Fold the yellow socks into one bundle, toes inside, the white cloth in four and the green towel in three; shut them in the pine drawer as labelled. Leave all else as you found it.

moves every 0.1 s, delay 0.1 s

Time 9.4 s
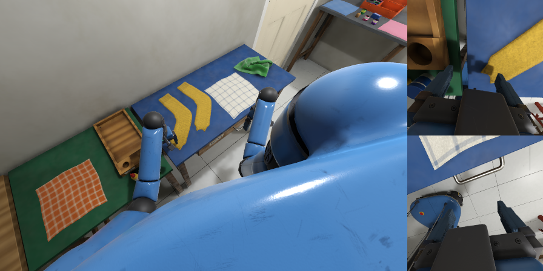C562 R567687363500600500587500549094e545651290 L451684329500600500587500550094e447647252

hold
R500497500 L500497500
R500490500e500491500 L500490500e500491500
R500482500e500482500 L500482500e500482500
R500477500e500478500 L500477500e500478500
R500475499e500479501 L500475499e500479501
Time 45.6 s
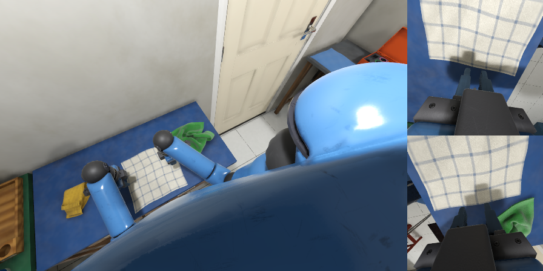C562 R458691315496600503453495588040e529653276 L406691286498600505547505412022e446654216

hold
hold
hold
L500500500500500500518
hold
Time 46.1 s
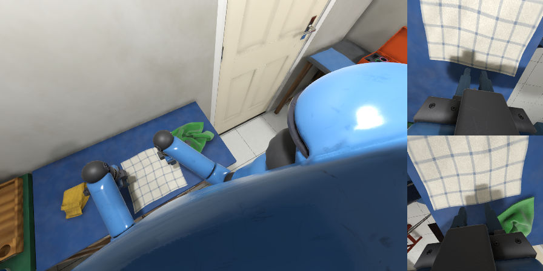C562 R458691315495600503453495588040e528653275 L406691286498600505547505412022e445654216

hold
hold
hold
hold
R500503500 L499502500
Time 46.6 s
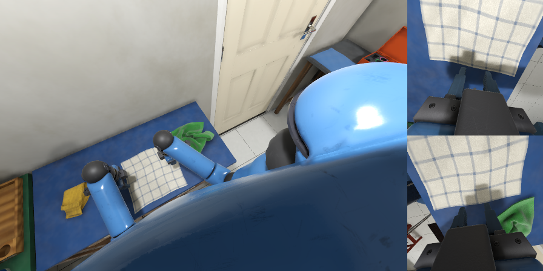C562 R458691315495600503453495588040e528653275 L406691286498600505547505412040e445654216

R500511500499500499500 L499511500499500499500
R501520501499500498500 L500521500498501499500
R501528502499501497500 L499529501497501499500
R500531501498501497500 L499531501497501499500
R500526501 L499526501
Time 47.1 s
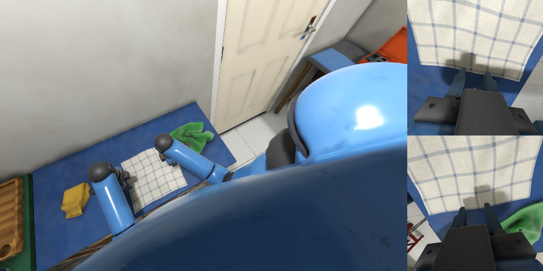C562 R458701315499600501453499589040e528653276 L405701286500600501547501412040e445654216

R500520501 L500520500
R500515500500500500500 L500515499500500500500
R501510499 L501511499
L500505500
R500503499
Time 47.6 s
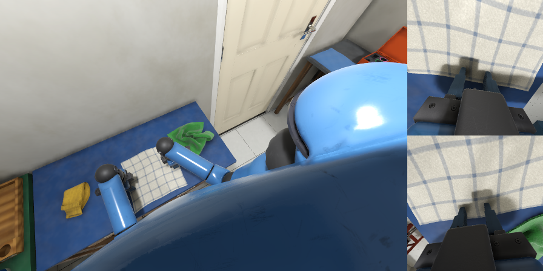C562 R458710316500600500454500589040e527653276 L405710286500600500546501411040e445654217

R500503500
hold
R500503500500500500490 L500503500500500500490
R500503500500500500490 L500503500500500500490
R500503500500500500490 L500503500500500499490
R500503500500500500490
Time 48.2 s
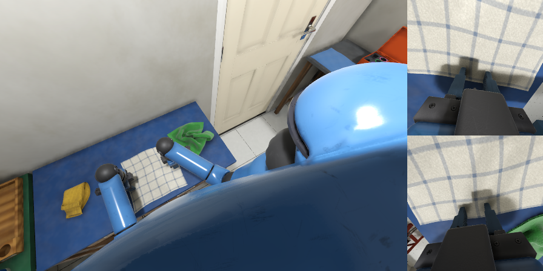C562 R458710316500600500454500589037e527653276 L405710286500600500546500411040e444654217

R500503500500500500490 L500503500500500500490
R500503500500500500490 L500503500500500500490
R500503500500500500490 L501503500500500500490
R500503500500500500490 L500503500500500500490
R500503500500500500490 L500503500500500499494
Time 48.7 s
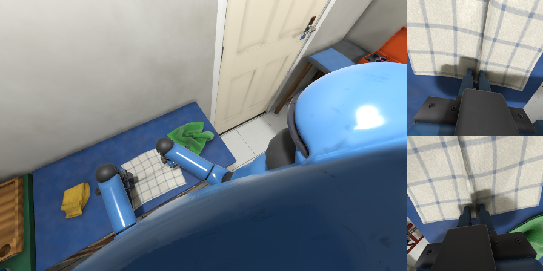C562 R458710315500600500454500589021e527653276 L405710287500600500546500411013e444654217

R500503501500500500494 L500503500500500499494
R500503501500500500494
hold
hold
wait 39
R499493505499495500500 L505493497500494500500
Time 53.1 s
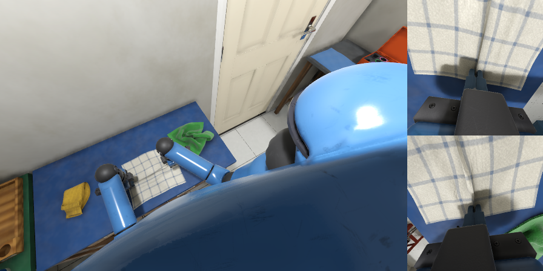C562 R458710316500600501454499589004e527653276 L405710287500600500546500411004e444654217

R498482510499489500500 L511483493500488500500
R496472513500485500495 L515473490500485500495
R496469513501483500500 L518468488500483500500
R496469513500482500500 L520469489501483500500
R495472512500482500500 L520473491502483500500
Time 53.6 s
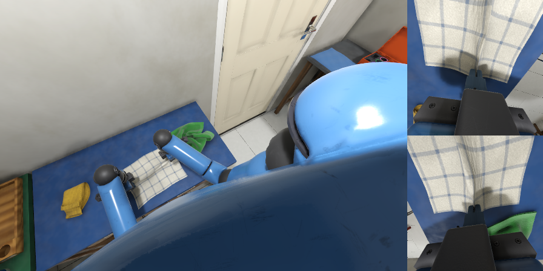C562 R457699320500600500436500577002e524652278 L412699282500600500564500423002e448654211

R494477511502483501500 L520478493504483501500
R494482510503484503500 L521482494505484501500
R494484508503484504500 L522484496506484500500
R493486507503484503500 L524486497506483499500
R493488506503483502500 L525488498504483498500
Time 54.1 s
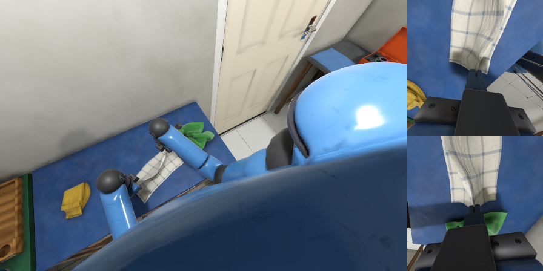C562 R453687326496600503415495552002e520651282 L423687278497600508585507448002e450653202

R492490506503483502500 L526490499503483497500
R492491506503483502500 L526491499503483496500
R492491506503483502500 L526491499503483496500
R492490505503483501500 L526491499504483496500
R492490505503483500500 L526491499504483495500
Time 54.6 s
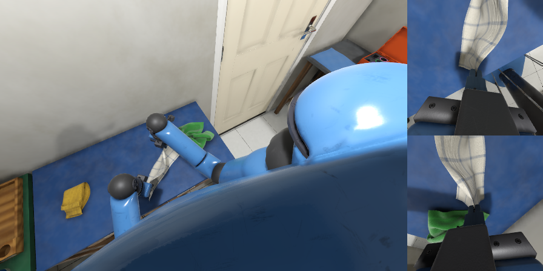C562 R449681330490599506403489521002e517650284 L438681277498599514598505479002e448651195

R493491505503484500500 L525491499504484494500
R493491505503484501500 L525490500504484494500
R492491505504483502500 L526491500503483494500
R491492505504483501500 L525493499502484494500
R488499503502485499500 L519499498500485494500
